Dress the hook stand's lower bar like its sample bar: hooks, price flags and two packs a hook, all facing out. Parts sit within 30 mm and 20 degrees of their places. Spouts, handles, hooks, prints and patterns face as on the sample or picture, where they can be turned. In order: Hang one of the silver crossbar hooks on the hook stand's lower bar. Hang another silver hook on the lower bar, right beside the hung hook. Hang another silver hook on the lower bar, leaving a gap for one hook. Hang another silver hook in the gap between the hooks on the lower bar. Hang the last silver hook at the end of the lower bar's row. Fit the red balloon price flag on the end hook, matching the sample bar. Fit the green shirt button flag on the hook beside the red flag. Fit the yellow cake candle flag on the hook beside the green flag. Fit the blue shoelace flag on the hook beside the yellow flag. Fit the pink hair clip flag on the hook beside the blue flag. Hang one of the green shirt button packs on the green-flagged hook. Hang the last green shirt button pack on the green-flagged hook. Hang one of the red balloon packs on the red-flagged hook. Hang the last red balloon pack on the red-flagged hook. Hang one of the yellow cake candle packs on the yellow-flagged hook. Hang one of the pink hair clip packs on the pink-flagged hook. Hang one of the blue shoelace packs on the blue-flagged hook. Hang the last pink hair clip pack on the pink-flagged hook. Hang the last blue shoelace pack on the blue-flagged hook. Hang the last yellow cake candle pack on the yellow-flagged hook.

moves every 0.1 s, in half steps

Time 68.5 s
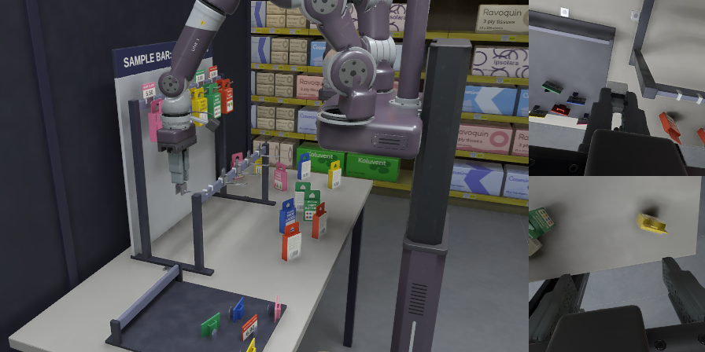C520 R559602660500600500535500594094e566477644 L452599516501600499535500594014e492486513

L553484606501500496500
L553502598
L549514585
L537518559503500496500
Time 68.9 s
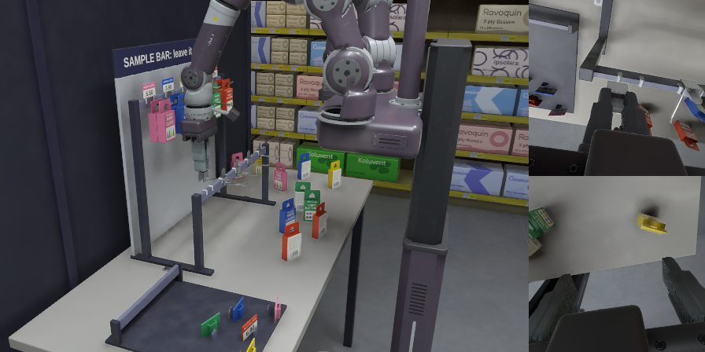C520 R560602660500600500535500594094e566477644 L463600536503600499535500594014e497484526

L523514534
L512508514
hold
hold
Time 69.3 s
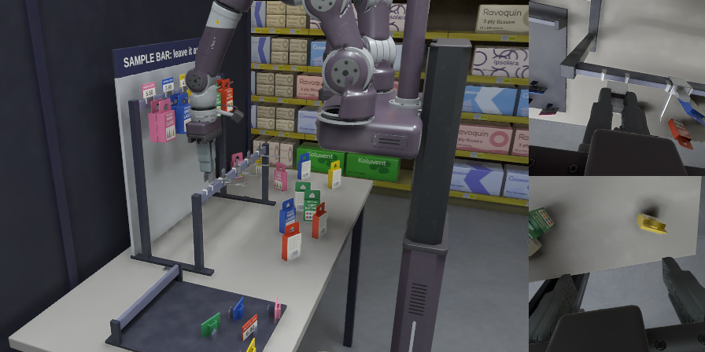C520 R559602660500600500535500594094e566477644 L465601539504600500535499594014e497485529

hold
L502498498
hold
L503498496
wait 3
L498508498500502502500
